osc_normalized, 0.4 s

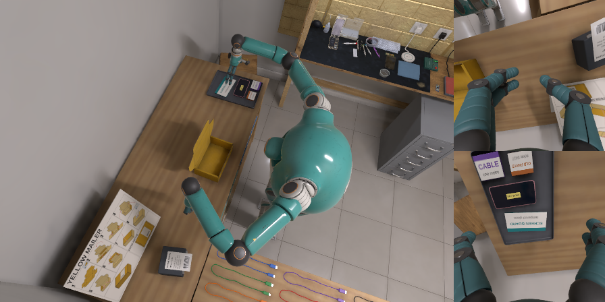R 505 -484 179, 1 1 -100, 9 100 1, 126, tips 0 -93 133, 12 92 135, -12 91 135. L 422 363 212, 0 1 -100, 28 96 0, 34, tips 0 26 145, 12 -25 147, -12 -25 146. Base. Camera 199 719 1510, 12 -46 -88, -95 -32 4

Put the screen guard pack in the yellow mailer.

[0.069, 0.012, -0.115, -0.008, -0.007, -0.014, -1.00, 0.000, 0.000, 0.000, 0.000, 0.000, 0.000, 0.000, 0.000, 0.000, 0.000, 0.000, 0.000, 0.000, 0.000, 0.000, 0.46, 0.000, 0.000, 0.000, 0.000, 0.000, 0.000, 0.000, 0.000, 0.000, 0.000, 0.000, 0.000]
